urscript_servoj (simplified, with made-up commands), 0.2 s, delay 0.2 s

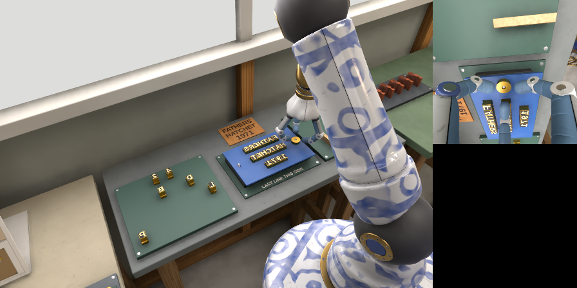R joints 10 36 -46 114 40 50 159, 354 -283 39, 4 8 -100, -51 86 5, 35, tips 0 -26 133, 22 12 132, -22 13 133. Torso joints 528. Base. Camera 89 346 665, 49 -53 -69, -78 -63 -6
servoj([0.1747, 0.6232, -0.8061, 1.9921, 0.7002, 0.8682, 2.7768])
rq_move(192)
set_thumb([0.000, -0.026, 0.133])
set_index([0.022, 0.012, 0.132])
set_middle([-0.022, 0.013, 0.133])
set_torso([0.528])
set_base([0.000, 0.000, 0.0000])

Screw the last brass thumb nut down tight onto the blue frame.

servoj([0.3821, 0.6546, -0.6686, 1.7968, 0.5366, 0.9795, 2.1848])
